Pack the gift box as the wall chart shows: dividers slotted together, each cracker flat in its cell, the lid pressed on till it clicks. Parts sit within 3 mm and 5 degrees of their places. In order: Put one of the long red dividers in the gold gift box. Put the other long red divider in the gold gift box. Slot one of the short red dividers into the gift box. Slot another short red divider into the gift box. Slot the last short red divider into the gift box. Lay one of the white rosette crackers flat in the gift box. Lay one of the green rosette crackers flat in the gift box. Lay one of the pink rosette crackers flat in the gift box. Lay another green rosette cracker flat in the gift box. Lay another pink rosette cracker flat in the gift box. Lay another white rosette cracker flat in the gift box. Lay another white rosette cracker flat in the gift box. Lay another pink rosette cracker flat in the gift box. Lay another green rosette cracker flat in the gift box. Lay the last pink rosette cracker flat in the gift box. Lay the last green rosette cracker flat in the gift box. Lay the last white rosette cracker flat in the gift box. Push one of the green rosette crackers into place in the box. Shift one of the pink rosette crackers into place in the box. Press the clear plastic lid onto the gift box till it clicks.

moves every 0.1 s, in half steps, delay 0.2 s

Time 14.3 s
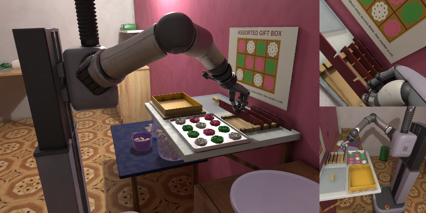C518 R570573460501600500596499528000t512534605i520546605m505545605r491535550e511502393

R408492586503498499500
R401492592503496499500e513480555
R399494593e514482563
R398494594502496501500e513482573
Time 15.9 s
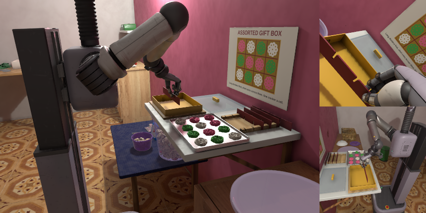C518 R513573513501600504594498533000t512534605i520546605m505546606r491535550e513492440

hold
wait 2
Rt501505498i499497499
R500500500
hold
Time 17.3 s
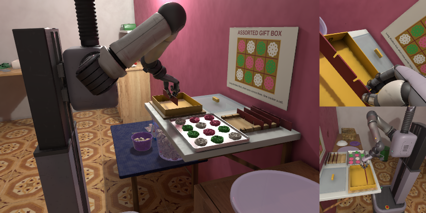C518 R513574514504600501595496532000t512534604i520546605m505545606r491535550e511492444

R497506505498500499500
R497504505
R497502505
R499504502504500502500
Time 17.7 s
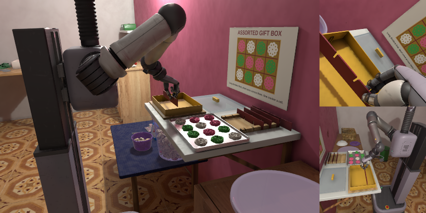C518 R513576514504600500595496532000t512534604i520546605m505545606r491535550e511493446

R498506499505500503500
R499506497504500502500
R498504499500500500500
hold
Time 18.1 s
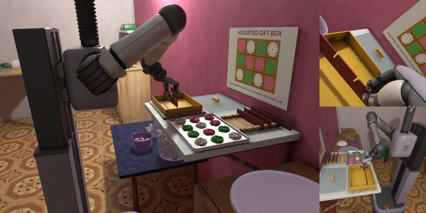C518 R513577514503600502595496532000t512534604i520546605m505545606r491535550e512494446

R499502502
hold
hold
hold
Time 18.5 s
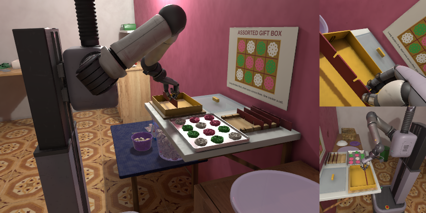C518 R512577514504600501595496532000t512534604i520546605m505545606r491535550e512494446

R500502500
R500502500501498498500
R500504500
R497506501498498499500
R497506501
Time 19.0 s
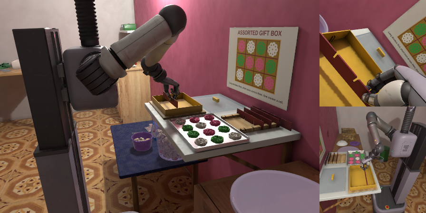C518 R513578514504600502595496532000t512534604i520546605m505545606r491535550e512494446

R499506502
R500506500502500501500
R501508498504500500500
R499508497506500501500
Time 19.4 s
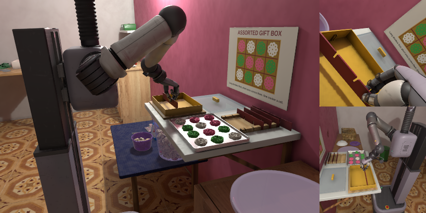C518 R513579514504600501594496533000t512534604i520546605m505545606r491535550e512494447

R499506497
R498504499
hold
hold
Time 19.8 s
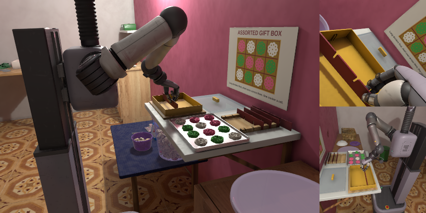C518 R513580514504600504594495533000t512534604i520546605m505545606r491535550e512495446

hold
R500506500e507510499
R500512500499500502500
R500518500
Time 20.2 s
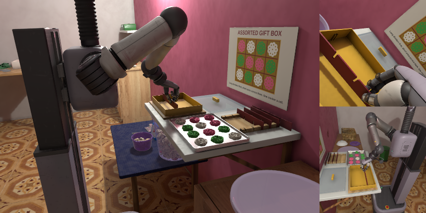C518 R513581514504600504594495533000t512534604i520546605m505545606r491535550e513495447

R500518500
R498516499
R498514499
hold
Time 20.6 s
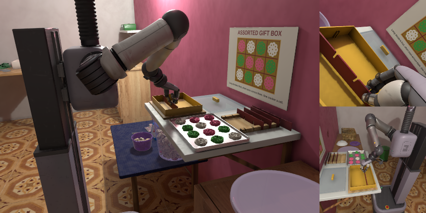C518 R513583514503600503594496533000t512534604i520546605m505545606r491535550e514497447

R499506502t499504499i500498499m500498499
Rt500501500i500499500m500499500
Rt500499500i500501500m500501500
Rt500498500i500502500m500502500
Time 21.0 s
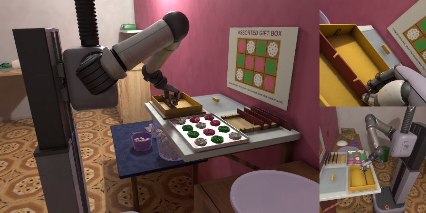C518 R513585514503600503594496533000t512534605i520546605m506545606r491535550e514498448

R498500499t500497500i500504500m500504500
Rt500496500i500505500m500505500
Rt500495500m500506500r500499502
Ri500503500r500499504
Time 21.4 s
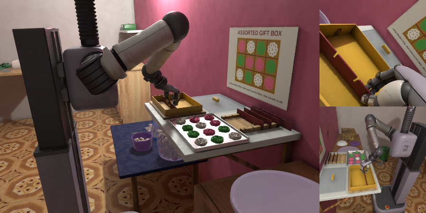C518 R513585514503600503594496533006t512531605i520550605m506549606r491535550e514499448

Rt501497500r500499504
Rr500500503
Rr500500502
Rm500499500
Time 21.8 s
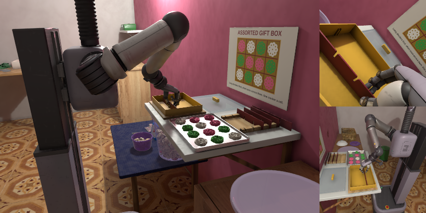C518 R513585514503600503594496533014t513527605i520553605m506553606r491534554e514499448

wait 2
R499478502
R503456499t500499500i500501500m500501499
R516438490503502495500
R535436475504502488500t500499500
R566454457506502483500
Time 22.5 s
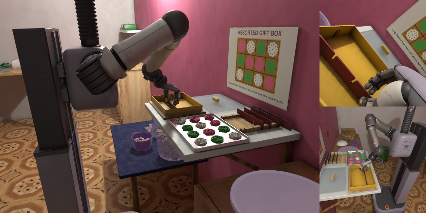C518 R513583514503600503594496533014t513526605i520553605m506552606r491534555e513497447

R591474442505502480500e509488424
R607492432506502479500e516502419
R611498428505502476500
R614500427505500476500
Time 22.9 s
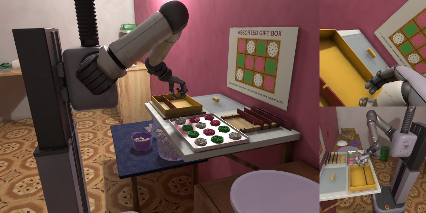C518 R522574508511599506594488531015t513525605i520554605m506553605r491534555e513492437

R611500428507500477500
R613500429507502477500
R611500428507502477500
R613500429505502476500
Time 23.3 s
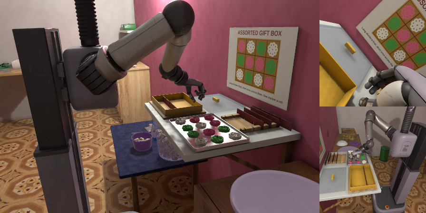C518 R542574496524597510592474530016t513525605i520554605m506553605r491534555e515493424

R613500429505502476500
R613500429505502476500
R605502436506502479500e507562428
R580500450506500483500e508602411
